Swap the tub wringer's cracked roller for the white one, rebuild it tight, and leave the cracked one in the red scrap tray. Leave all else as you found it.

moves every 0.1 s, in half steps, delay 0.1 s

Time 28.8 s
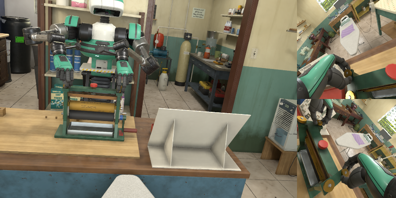C518 R413589537499600500580501440020t516529624i523564625m506564624r490541557l479541552e341549616 L475590544500600499442500582019t516470624i524436625m506435625r490459557l479460552e507572633

R498502497502412499500t498506498i500497499m500497499 L500500500502412499500t500492498i499504499m500505498r500499499
R499502498502422499500t499502500i500499500m500499500 L500500500502422499500t500497500i500501500m500502500r500500501
R499502498499436498500t500499500i501500500m500501500r500499500 L501500502503438501500t500500499i500499500m500499500l500501501
R499502498499482498500i500501500 L501500502502484499500t500501500i500499500m500499500
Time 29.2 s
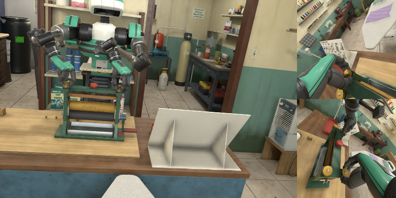C518 R413589537500600500598500481021t517528624i524564625m506564625r491541557l479541552e352550612 L475589544500600500412500548022t516471624i524435625m506434625r490459558l478460552e494567627

R499500498500532500500t499499500i500502500m500502500 L501500502502534499500t500501500i500498500m500498500
R498498501500574500500t499499500i499502500m500503500e435500525 L501500502500574500500t500502500i500498500m500497500
R499498503499592498500t499495500i499505500m500506500r500500502l500499501 L501498502500594500500t500506500i500494500m500494500r500500501l500500501
R502498503499600498500t499494500i499507500m500506501r500500504 L502498503500604500500t499507500r500501504l500500503e583518538
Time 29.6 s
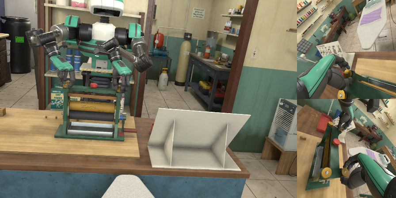C518 R412590537499600500584501445028t516525624i524568625m506568624r491540558l478541552e343550616 L475590544500600500437500577029t516474624i524432625m506430625r490459558l478460553e503571631

R504498502499602498500i500506500r500499504l500499505e479506512 L501498502500606500500i500496500
R503498501499606498500t499498500i500502500r499501504e504516499 L500500500498608501500m501499500r500501503
R502500499501614497500r499500504 L499500498499614503500r500500502l501500502
R502498499499618498500t499505500i500496500m500495500r500500504l501500504 L500500500499618503500t500495500i500504500m500505500r499499504l501501504
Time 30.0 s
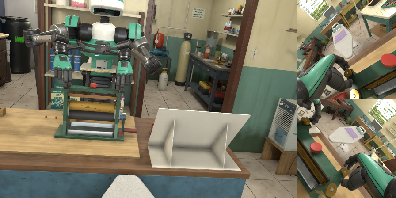C518 R412590537500600501526501403037t515521624i523573625m506572625r490540563l478539557e342551616 L475590544501600501505499600037t515479624i524428625m506427625r491461563l478460556e515572637

R502496499499620498500i500496500r500500503 L500496500499620503500m500505500
R503498501500614500500t500505500i500496500m500495500 L500498500498614501500i500504500m500505500
R501500502500602500500t500504500i500496500m500496500 L501496497497600502500t500497500i500504500m500505500
R500500500501586502500t500499500i500496500 L499498498499586503500t500497500i500504500
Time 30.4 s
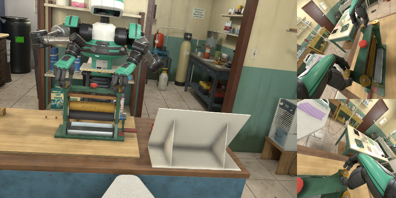C518 R413589537501600499452500412026t515526624i523568625m506566625r490540566l479539560e356551611 L475590544501600500573499568026t515474624i524433625m506433625r490460566l479461559e515567635

R498500501501576502500t501500500i500501500m500499500 L499498498499574503500t500497500
R499500503501546502500t501507498i500498499m500497498r500500499l500500499 L498498501498546501500t500497499m500502499
R499500503501496502500t502516496i499495498m500494497r500500497l500500497e499492498 L498498501498496501500t501489498i499505499m500505498r500500497l500499498
R498500501501446502500t502517495i499493498m500493497 L499498503500446500500t501482495i498508498m500508497l501500497
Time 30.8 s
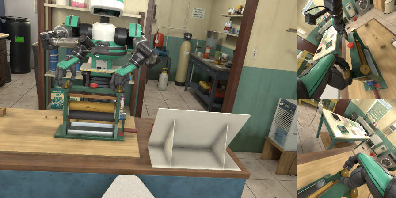C518 R413590537500600499428500430022t515528624i523565624m506564624r490540565l479539558e365550610 L475590544500600500590500543021t515472624i524435625m506436625r490460565l479461559e511563631

R497498502503410501500t502517495m500493497r500500497l501500497 L499498503502408499500t501482495m500508497r500500497l501500497
R497500502503388501500t501518495i500495499m500492497r500500497 L497498502500388500500i499510497m500510497r500500497l501499498
R497500499501380502500i500494499l501500498e406504529 L498498501500382500500t503487496i499509497m500509497l501500498
R497500499500380500500r500500497l500500498 L498498501498382501500t503489497i499507498m499507498r500500497l500500498
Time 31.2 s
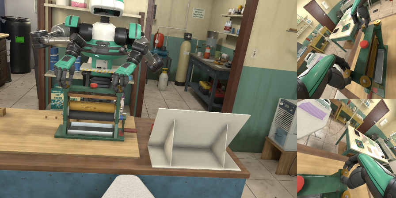C518 R413590537499600500499500400019t517529624i524564624m506563624r490540561l479540555e348551614 L475590544500600500532499595019t514470624i524436625m507436625r490460561l479460555e518570638

R497500499500382500500l500500498 L498498501500384500500t503492498i499505499m499506498l500500498
R497500499502386499500 L497498499500384500500t503494499i499504499m499505499r500499497l500500498
R499500498502388499500t499517495r500501498l500501498 L497498499500386500500t502496499l500499498
R499502498500392500500 L500498500500392500500t502496499i499504499m500504499
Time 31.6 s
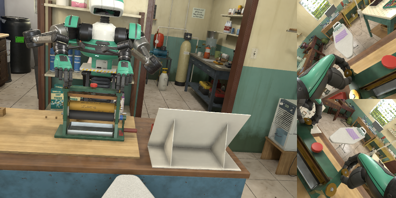C518 R413589537499600501562501422019t517529624i524564625m506563624r490540559l479540553e341552617 L475589544499600500465500593020t515471624i524435625m506436626r490459558l479460553e511572634

R499502498500402500500 L498500501502402499500t502497499i499503499r500498499l500499500
R499502498500412500500t498512497i499495499m500495499 L498500501502412499500t501498499i500502499m500502499r500499500
R499502498502422499500t499503499i500499499m500498499 L498500501502424499500t500499500i500501500m500501500r500500501
R499502498502440499500t500499500i500501500m500501500r500500501l500500501 L498498501502442499500t499500500i500499500m500499500r500501500l500501500
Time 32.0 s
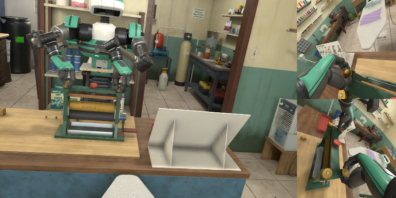C518 R413589537499600500596501472020t517529624i524565625m506563625r490541558l479541552e350553613 L475590544499600499417500556022t515472624i524435625m506436626r490458558l478459553e497568628

R499502498502488499500t500499500i500501500 L497498499501488497500t500501500m500498500r500501500e490488492
R500502500500538500500t500498500i500502500m500502500e463504513 L499498498501538497500t500502500i500498500m500498500
R498500501500578500500t500498500i500502500m500503500 L501500502502578499500t501503500i500497500m500498500
R501496504499596498500t499494500i500506500m500507500r500500501l500499501 L501498504500598500500t501506500i500494500m500493500r500500502l501500501
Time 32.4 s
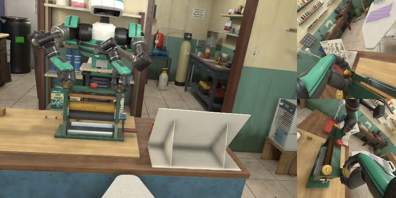C518 R412590537499600501587501450026t517526624i524568625m506566624r490541559l478541553e347553614 L475590544500600501433500574028t515475624i524431625m506433626r490459558l478460553e501569629

R503496505498606497500m500507500r500500502l501498503e454508521 L502498503500606500500m500492499r500500503l500500503
R504498502498608497500t499496500e483520511 L501500502500608500500m500495499r500500504l500501503
R504498499499612498500i500501501m500502501r500500502l501499503 L502500499500612500500r500500504l500500502
R502498499499616498500t499501501i500501501r500500506l500500504 L502500499499616503500t500498500i500501500m500501500r500500505l501501504
